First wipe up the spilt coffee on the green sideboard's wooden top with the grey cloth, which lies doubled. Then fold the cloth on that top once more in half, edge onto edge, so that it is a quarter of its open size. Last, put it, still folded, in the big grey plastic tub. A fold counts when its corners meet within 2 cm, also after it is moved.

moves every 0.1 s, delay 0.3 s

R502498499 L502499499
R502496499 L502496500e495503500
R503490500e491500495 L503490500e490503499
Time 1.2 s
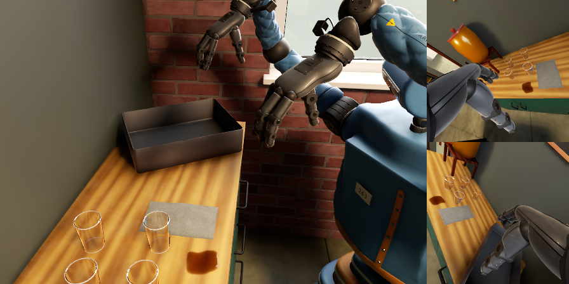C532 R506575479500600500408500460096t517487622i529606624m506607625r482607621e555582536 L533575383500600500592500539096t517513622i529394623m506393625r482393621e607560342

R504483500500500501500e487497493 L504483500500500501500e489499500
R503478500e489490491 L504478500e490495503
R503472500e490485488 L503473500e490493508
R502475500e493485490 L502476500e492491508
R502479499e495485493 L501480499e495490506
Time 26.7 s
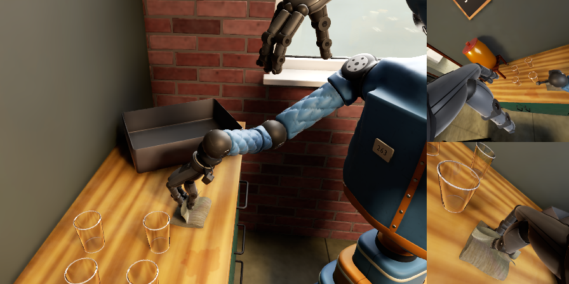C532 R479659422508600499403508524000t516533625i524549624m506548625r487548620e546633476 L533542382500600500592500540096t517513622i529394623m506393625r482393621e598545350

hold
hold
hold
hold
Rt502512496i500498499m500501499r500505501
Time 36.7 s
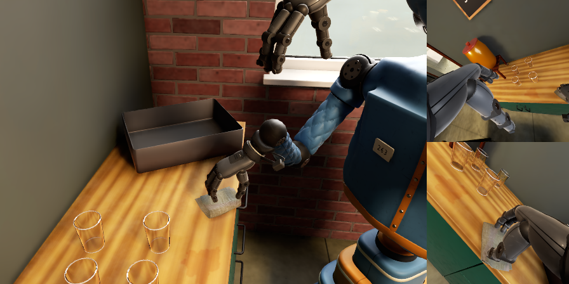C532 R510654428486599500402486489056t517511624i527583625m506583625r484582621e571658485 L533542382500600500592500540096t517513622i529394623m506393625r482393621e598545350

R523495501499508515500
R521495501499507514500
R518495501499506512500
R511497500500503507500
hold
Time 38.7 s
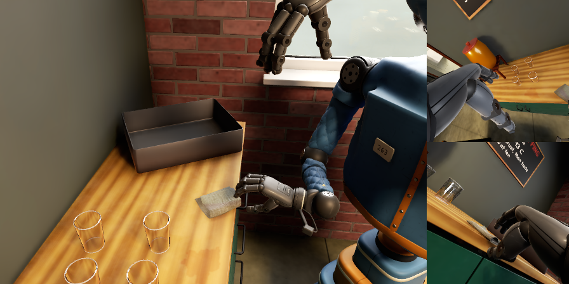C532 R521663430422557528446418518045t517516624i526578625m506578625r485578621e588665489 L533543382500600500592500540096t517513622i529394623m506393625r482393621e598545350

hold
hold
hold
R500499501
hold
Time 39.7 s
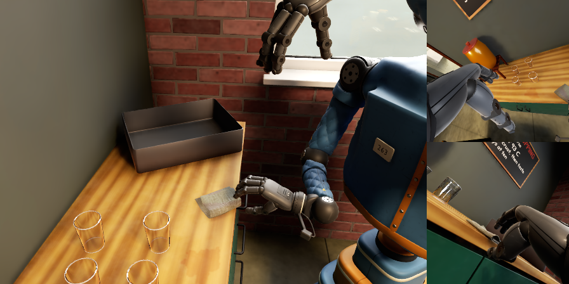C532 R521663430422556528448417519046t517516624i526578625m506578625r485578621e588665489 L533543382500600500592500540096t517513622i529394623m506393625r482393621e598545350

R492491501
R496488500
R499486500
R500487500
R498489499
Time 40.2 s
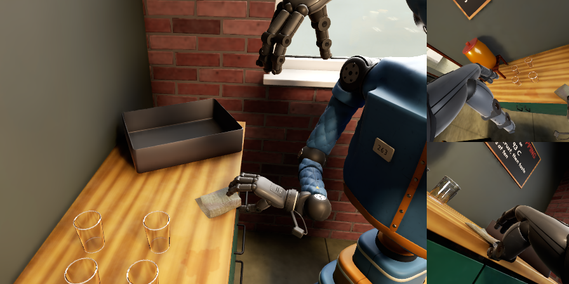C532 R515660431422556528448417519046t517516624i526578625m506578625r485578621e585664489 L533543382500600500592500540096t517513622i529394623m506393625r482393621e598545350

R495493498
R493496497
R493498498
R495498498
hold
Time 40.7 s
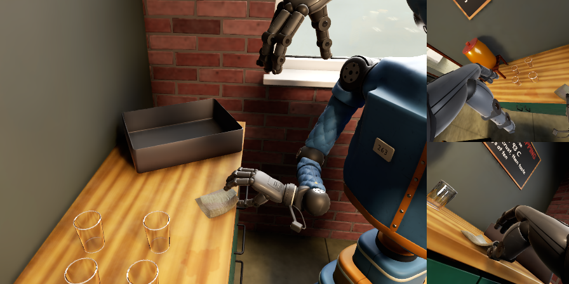C532 R513656430422556528447417519046t517516624i526578625m506578625r485578621e583664487 L533543382500600500592500540096t517513622i529394623m506393625r482393621e598545350

R500499500
hold
hold
R500501500498500495500t500503500i500497500m500497500r500497500
R499503500496500490500t500505500i500495500m500495500r500495500e498499496
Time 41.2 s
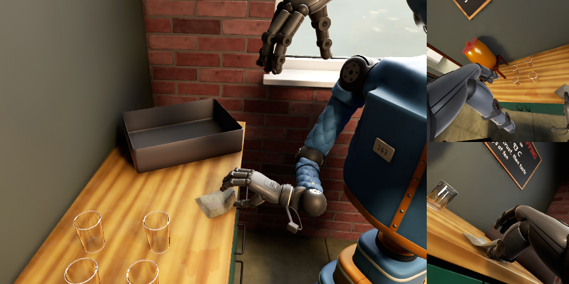C532 R511656429422556528448417519046t517516624i526578625m506578625r485578621e582663486 L533543382500600500592500540096t517513622i529394623m506393625r482393621e598545350

R498502501496500488500m500495500r500495500
R497501501496500488500t500504500i500495500m500494500r500495500
R498501501496500488500t500504500i500495500m500494500r500495500
R499501501496500489500t500504500i500495500m500494500r500494500
R500501501497500493500t500504500i500495500m500494500r500494500
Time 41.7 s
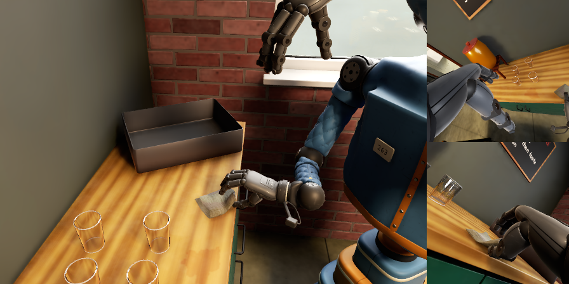C532 R510658429433570524434428523036t517520624i526573625m506572625r485573621e582663485 L533543382500600500592500540096t517513622i529394623m506393625r482393621e598545350

R502501500t500504500i500495500m500494500r501494500
R503501500t500504500i500495500m500494500r501494500
R503501499t500504500i500495500m500494500r501494500
R503501499t500504500i500495500m500494500r501494500
R503501500t500504500i500495500m500494500r501494500
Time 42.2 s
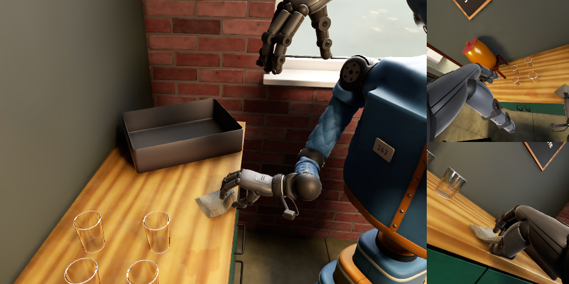C532 R511660429441578521427437526020t517527623i525564625m506562625r486563621e582663483 L533543382500600500592500540096t517513622i529394623m506393625r482393621e598545350

R504501500t500504500i499495500m500494499r501494500
Rt500504500i499495500m500494499r501494500
R502500499t500504500i499494500m500493499r501494499
Rt499505500i499494500r501494499
R501500500t499500500i499493500m500498499r501494500
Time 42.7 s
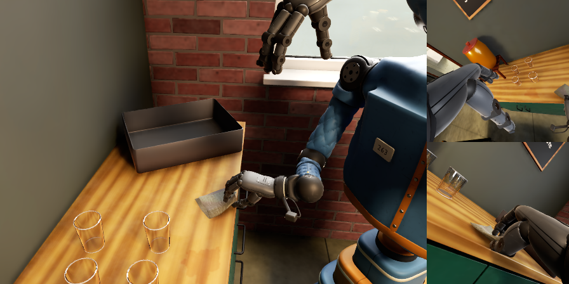C532 R512661429441578521427437526009t517532624i524558625m506556625r487555622e583664483 L533543382500600500592500540096t517513622i529394623m506393625r482393621e598545350

Ri499493499
Rt500505498i500495498m500496498
Rt500510497i500494497m500495498
Rt501515496i499492496m500494498
Rt501515496r500499499
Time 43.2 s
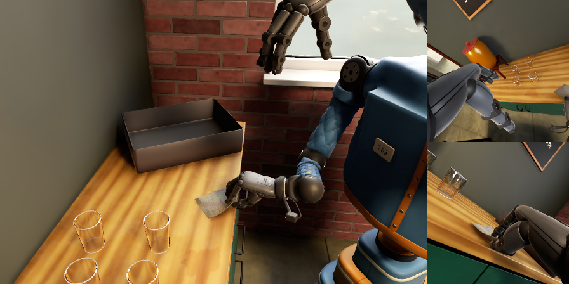C532 R512661429441577521427437526004t517532624i524553625m506553625r487549622e583664483 L533543382500600500592500540096t517513622i529394623m506393625r482393621e598545350

hold
hold
R503493496501505502500
R505489493502509503500
R506490490502510504500
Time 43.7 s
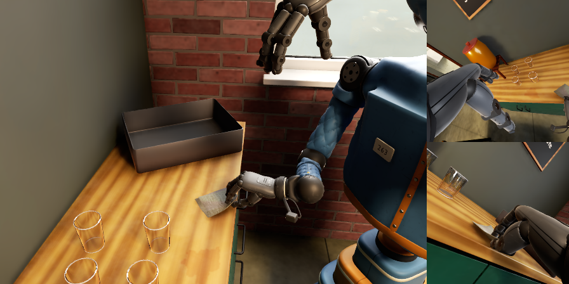C532 R512661429441578521427437526003t517534624i524554625m506552625r487550622e583664483 L533543382500600500592500540096t517513622i529394623m506393625r482393621e598545350

R507494490502510505500
R507498492503509506500
R506502494504507507500
R506505493504507508500e498496487
R507507493504507507500e493494487
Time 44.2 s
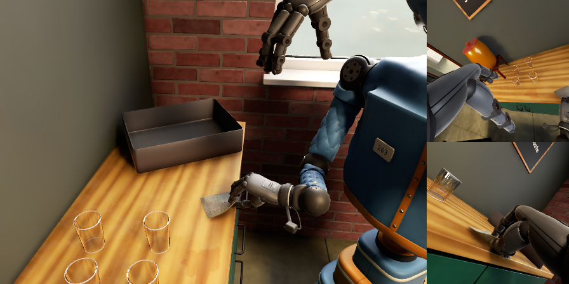C532 R515658424439570537439429535002t517534624i524554625m506552625r487550622e583662471 L533543382500600500592500540096t517513622i529394623m506393625r482393621e598545350

R507507493505507507500e491493488
R506507494504506506500
R504504496502503503500
hold
R501499501
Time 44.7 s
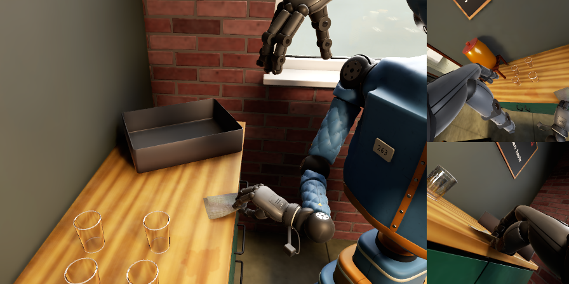C532 R518662421436559550453419536002t517534624i524554625m506552625r487550622e581659464 L533543382500600500592500540096t517513622i529394623m506393625r482393621e598545350

hold
hold
hold
hold
hold
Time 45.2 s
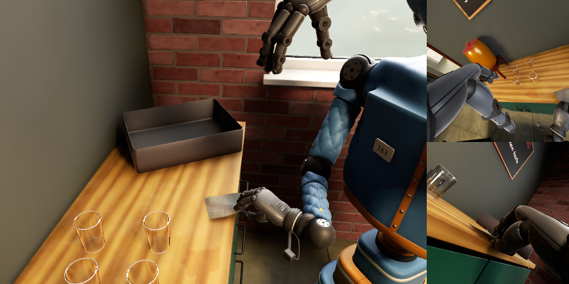C532 R518662421436558550454419535002t517534624i524554625m506552625r487550622e581659464 L533542382500600500592500540096t517513622i529394623m506393625r482393621e598545350

R504500499500502501500e506499492
R507502497501504502500e511499488
R507501498501503501500
hold
hold
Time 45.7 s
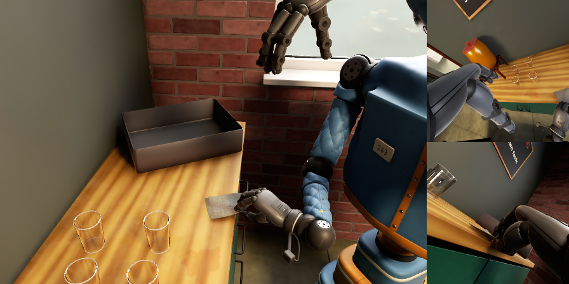C532 R519662420437557552456418536003t517534624i524554625m506552625r487550622e584659461 L533542382500600500592500540096t517513622i529394623m506393625r482393621e598545350

hold
hold
Rt501510497i500494498m500498499r500501500
Rt500496500i501509501m500512501r499512501
Rt500481500i502523501m500526500r497528500
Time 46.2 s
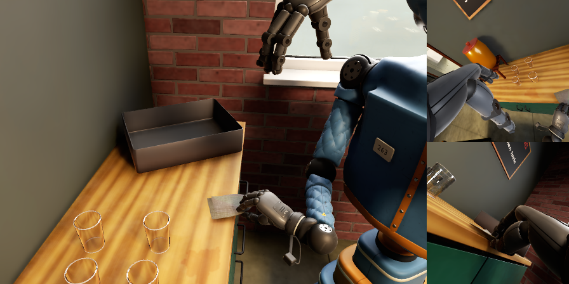C532 R520662420437557553456418536003t517534624i524554625m506552625r487550622e584659461 L533543382500600500592500540096t517513622i529394623m506393625r482393621e598545350

Rt500475500i502526500m500528499r497530499
Ri502519499
Ri501512499m500511499r499512499
hold
Rt500499500
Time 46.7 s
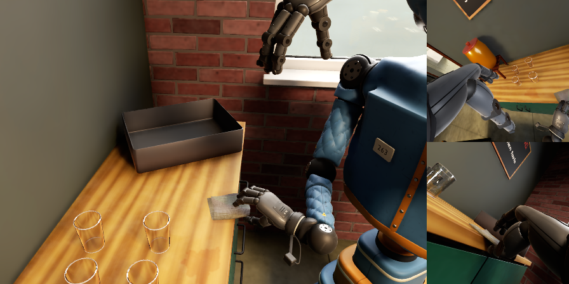C532 R520663420437557553456418536050t517513624i526578626m506580625r484580622e584659461 L533543382500600500592500540096t517513622i529394623m506393625r482393621e598545350

hold
hold
hold
hold
hold
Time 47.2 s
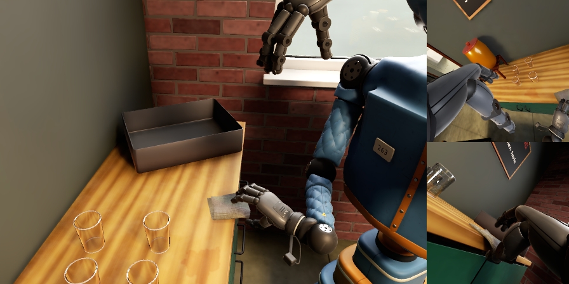C532 R520663420437557553456418536059t517509624i527584625m506585625r484585621e584659461 L533543382500600500592500540096t517513622i529394623m506393625r482393621e598545350

hold
R503501499500499501500
R508504497501498501500
R511505497501497502500
R512505500501497502500
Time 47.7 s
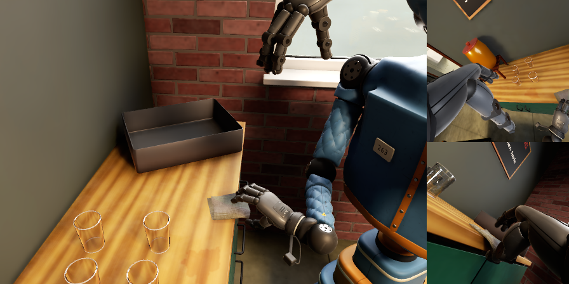C532 R520663420437557553456418536059t517509624i527584625m506585625r484585621e585659461 L533543382500600500592500540096t517513622i529394623m506393625r482393621e598545350

R510504504501494502500
R507503507501488501500
R504501511500484500500
R502500514500483500500e505510542
R502499516500483501500
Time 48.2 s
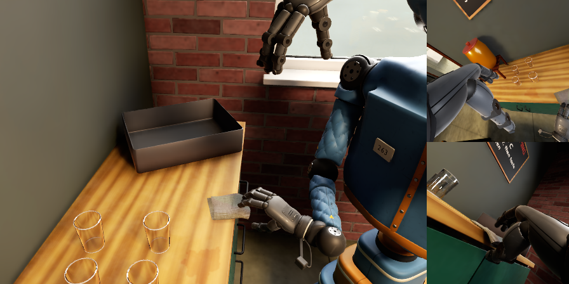C532 R525666421428554543453416527059t517509624i527584625m506585625r484585621e588663468 L533543382500600500592500540096t517513622i529394623m506393625r482393621e598545350

R503499517500483501500
R502499517500483501500
R501499517500483501500
R502499516500483501500
R502499515500484501500
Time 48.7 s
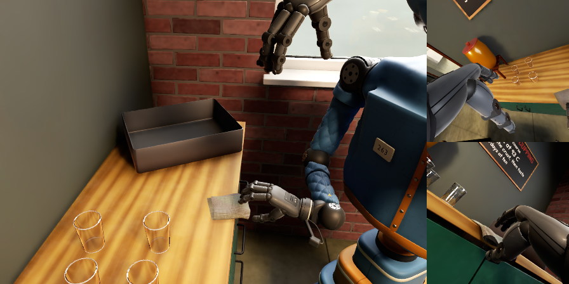C532 R525666429417553517448415511059t517509624i527584625m506585625r484585621e589666493 L533543382500600500592500540096t517513622i529394623m506393625r482393621e598545350

R502499511500489501500
R501499505500495501500
hold
hold
hold
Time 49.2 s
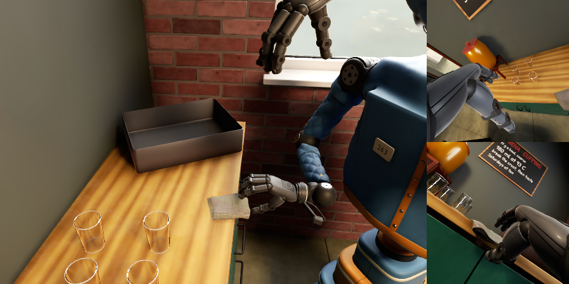C532 R525666434415552500448415500059t517509624i527584625m506585625r484585621e586661513 L533543382500600500592500540096t517513622i529394623m506393625r482393621e598545350

R494499499500500500500
R487499499500499500500
R484498498500498500500
R484498498
R485499498500499500500e488495500
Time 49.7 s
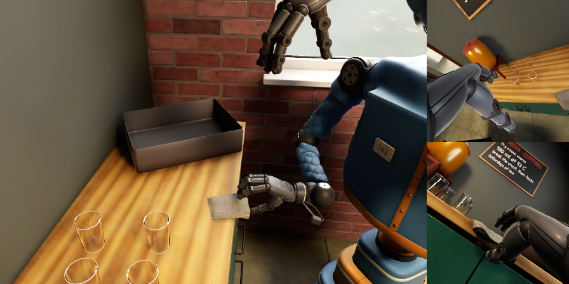C532 R522666433415552499448415500059t517509624i527584625m506585625r484585621e585661512 L533543382500600500592500540096t517513622i529394623m506393625r482393621e598545350

R487498499500498500500
R493498500
hold
hold
hold
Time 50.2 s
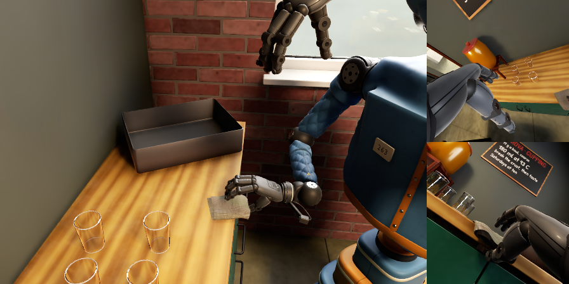C532 R515666433415553497447415498059t517509624i527584625m506585625r484585621e580658513 L533543382500600500592500540096t517513622i529394623m506393625r482393621e598545350

hold
R501499499
hold
hold
R502498500
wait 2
R502497500t500505500i500497500m500495500r500495500
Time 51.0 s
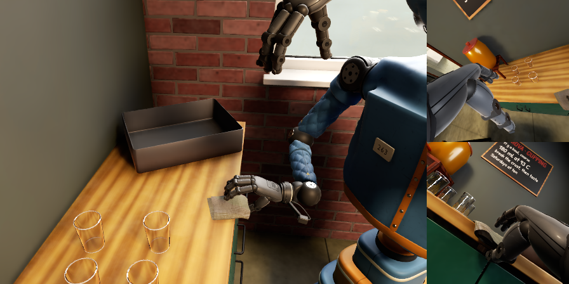C532 R515666432415553497447415498059t517509624i527584625m506585625r484585621e580659513 L533543382500600500592500540096t517513622i529394623m506393625r482393621e598545350

R503496500
R503496500t500505500i500496500m500495500
R503496500t500504500i500495500m500495500r500495500
R503496500t500504500m500495500r500495500
R503497500t500504500i499494500m500495500r500494500
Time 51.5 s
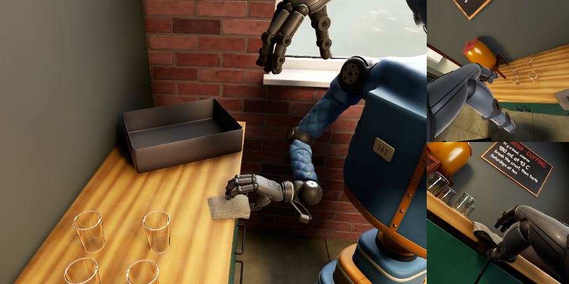C532 R516665432415553497447415498051t517513624i527581625m506580625r484580621e581659513 L533543382500600500592500540096t517513622i529394623m506393625r482393621e598545350

R503497500t500504500i499493499m500495500r501494499
R503496500t500504500i499493499m500495500r501494499
Rt500504500i499493500m500495500r501494500
R502497500t500504500m500495500
R503497500t500505500i500496500m500495500r500496500
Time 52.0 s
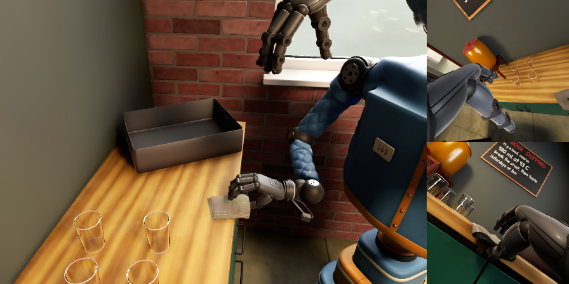C532 R517664432415553497447415498036t517519624i526571624m506572625r485571621e581659513 L533543382500600500592500540096t517513622i529394623m506393625r482393621e598545350

R503496500t500505500i499494500m500495500r500495500
R503496500t500505500i499494500m500495500r500494500
R503497500t500505500i499494500m500495500
R502497500t500505500i499494500m500495500r500495500
R501497500t500505500i499494500m500495500r500494500
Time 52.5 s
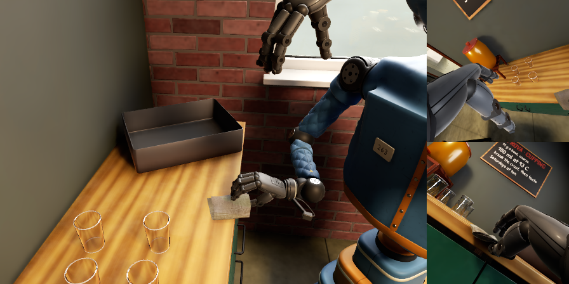C532 R517663432415553497447415498023t517525624i525564625m506565625r486564621e581659513 L533543382500600500592500540096t517513622i529394623m506393625r482393621e598545350

R501496500t500505500i499494500m500495500
R500496500t500506500i499493500m500495500r501494500
R500497500t500506500i499493500m500495500r501494500
R500497500t500506500i499492499m500494500r501494500
Rt500507500m500494500r501494500
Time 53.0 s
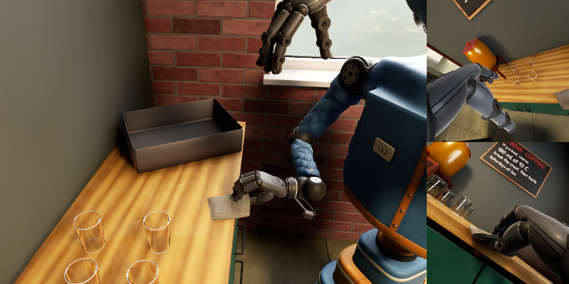C532 R518662433415553497447415498008t517532624i524555626m506557625r487557621e581659513 L533543382500600500592500540096t517513622i529394623m506393625r482393621e598545350

Rt500504499i500496499m500494500r500494499
Rt500506498m500498499
R501497500t501512497i499493498m500496498
R499488500500501499500t501517495i499491497m500496497
R496477500500501497500t501520494i499490496m500495497
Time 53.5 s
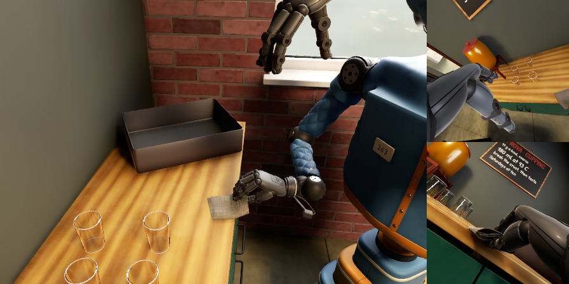C532 R517661433415553497447415498004t517532625i524552626m506552626r487548621e581659513 L533543382500600500592500540096t517513622i529394623m506393625r482393621e598545350

R494469501500501496500
R493465503500501496500e485495495
R492465505500501496500r500499500e483493496
R490465508500502496500e484492497
R488466512500502496500e485491499
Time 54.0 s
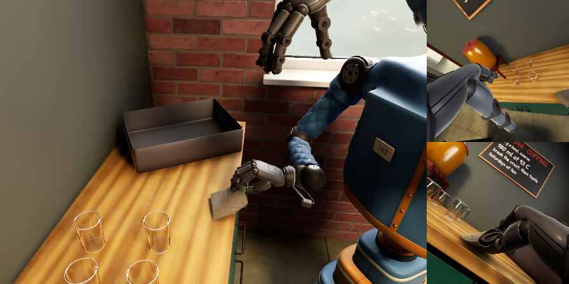C532 R514649433418557498443418499002t517534625i524552625m506552625r487548621e577657512 L533543382500600500592500540096t517513622i529394623m506393625r482393621e598545350

R487468516500501496500e484489503
R484468522500501496500e483486509
R480466527500502496500e482482513
R479466530500502496500e483479516
R479467532499501496500e485478519
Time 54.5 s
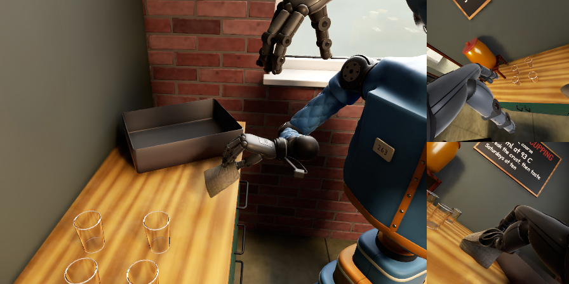C532 R507632441423564500436423500002t517534625i524552625m506552625r487549622e568652513 L533543382500600500592500540096t517513622i529394623m506393625r482393621e598545350

R479468533499501496500e487477521
R478469534500502496500e488476521
R477475536500502496500
R476481538500501496500
R476489540500501495500
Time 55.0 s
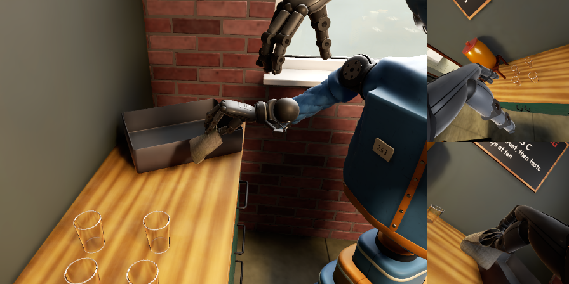C532 R493614461429571502429429503002t517534625i524552625m506552625r487549622e560639524 L533543383500600500592500540096t517513622i529394623m506393625r482393621e598545350

R476495542500502495500
R476500542500502495500e510481527
R476503542500502495500
R476504542500502495500
R476504542500502495500
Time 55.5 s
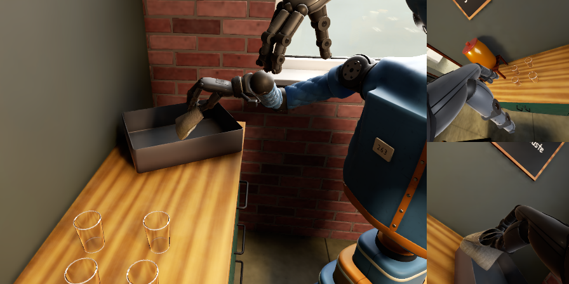C532 R480611482436577504423436505002t517534625i524552625m506552625r487549622e564628540 L533543383500600500592500540096t517513622i529394623m506393625r482393621e598545350

R476503542500502495500
R477503540500502496500
R480503534500501497500e501487507
R485502527500501497500
R493500515
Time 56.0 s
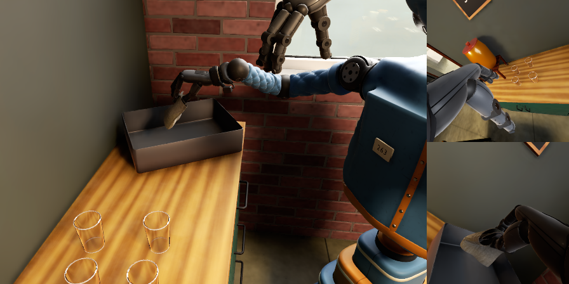C532 R466614505444583505418444508002t517534625i524552625m506552625r487549622e568620548 L533542383500600500592500540096t517513622i529394623m506393625r482393621e598545350

hold
hold
hold
hold
R502498500
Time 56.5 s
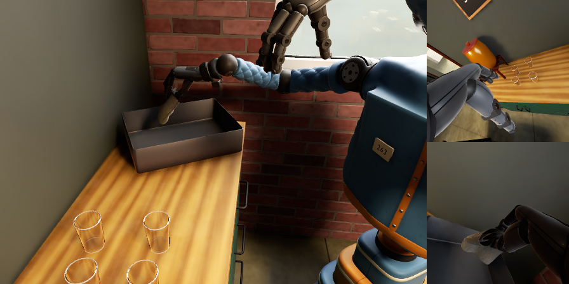C532 R462615513446584506416446509002t517534625i524552625m506552625r487549622e568617550 L533543383500600500592500540096t517513622i529394623m506393625r482393621e598545350

hold
hold
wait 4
R500513500500500499500
R497529500500500498500
R496539500500500498500
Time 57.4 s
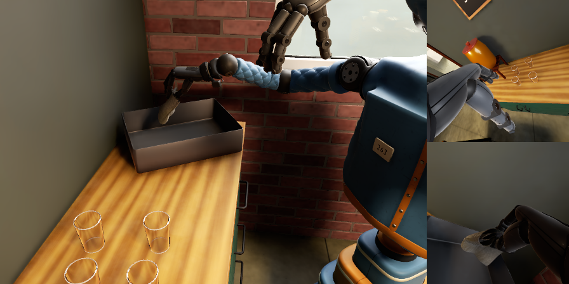C532 R462615513446584506416446509002t517534625i524552625m506552625r487549622e568617550 L533543383500600500592500540096t517513622i529394623m506393625r482393621e598545350

R496541500500500499500
R500540499500500498500
R504537499500500496500
R511532499500500495500
R518527498499500494500
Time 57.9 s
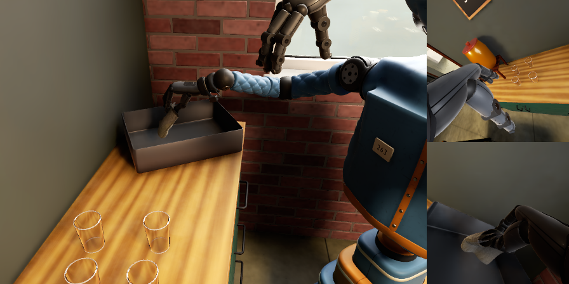C532 R459636513450586505414449509002t517534625i524552625m506552625r487549622e571626547 L533543383500600500592500540096t517513622i529394623m506393625r482393621e598545350

R522522497499500493500e509500506
R522520498500500492500
R522516498500500493500
R522513497499500494500
R520510498499500494500
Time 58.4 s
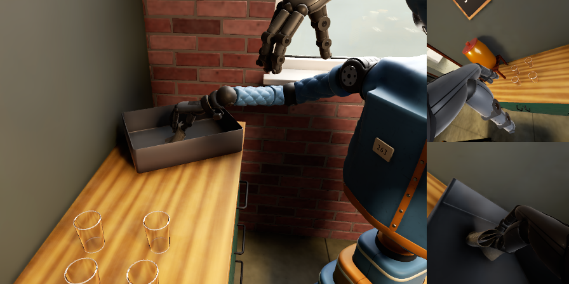C532 R467650512459591505409459509002t517534625i524552625m506552625r487549622e576628549 L533542383500600500592500540096t517513622i529394623m506393625r482393621e598545350

R518508498499500494500
R512505498500500496500
hold
hold
hold
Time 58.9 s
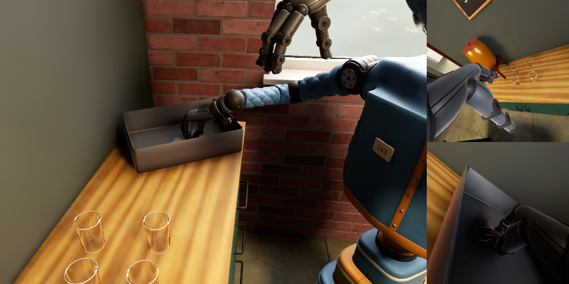C532 R478658511470595504405469510003t516533625i524552625m506552625r487548621e581628552 L533542383500600500592500540096t517513622i529394623m506393625r482393621e598545350

hold
Rt502516495i499493497m500498499r500503500
Rt501502498i501507501m500510501r499512501
Rt500487499i502521501m500519501r497530502
Rt500481499i502524500m500523500r497529500
Rt500480499i502520498m500516499
Rt500489499i501512498m500512499
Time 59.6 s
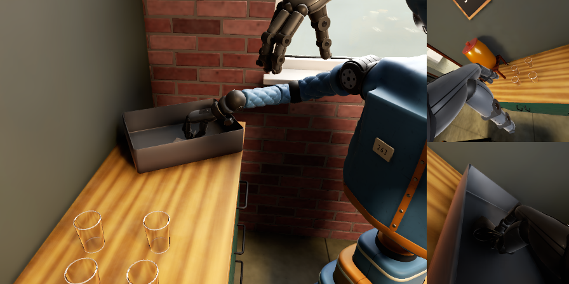C532 R478658511470595504405470510007t517533624i524556626m506557625r487555622e581628552 L533543383500600500592500540096t517513622i529394623m506393625r482393621e598545350

Rt500496500
Ri500502500
Rm500501500
hold
hold
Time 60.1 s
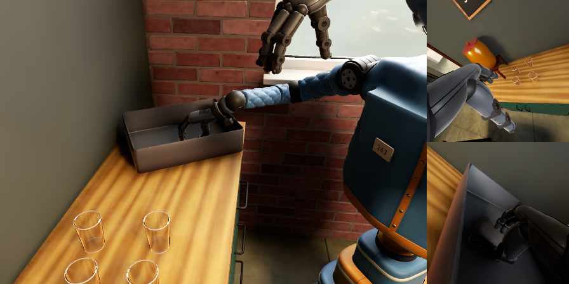C532 R478658511470595504405470510051t516513624i527580624m506580624r484580621e581628552 L533542383500600500592500540096t517513622i529394623m506393625r482393621e598545350

hold
R506496499500500499500
R513493499500500498500
R514486499500500497500
R509477499499500497500
R504465499
R502455499500500502500
